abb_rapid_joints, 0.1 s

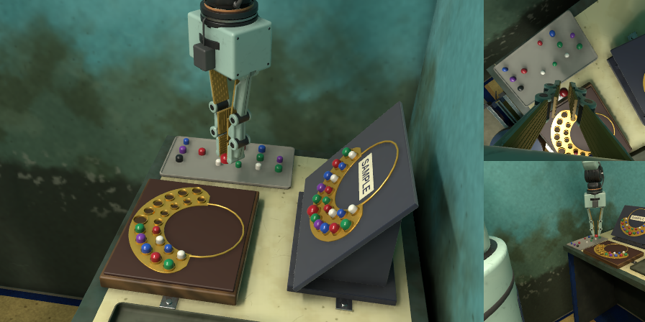R joints -28 59 91 0 29 -21, 795 401 85, 2 2 -100, 75 -66 1, 18. Torso joints 228. Camera 933 -467 639, -11 83 -55, 99 15 3
MoveAbsJ [-27.6,58.6,91.1,0.5,28.7,-21.3], vmax, fine, tool0;
g_MoveTo 18.1;
Set_torso [228.4];

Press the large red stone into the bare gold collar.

MoveAbsJ [-25.8,56.5,97.9,0.1,25.4,-25.9], vmax, fine, tool0;
g_MoveTo 0.4;
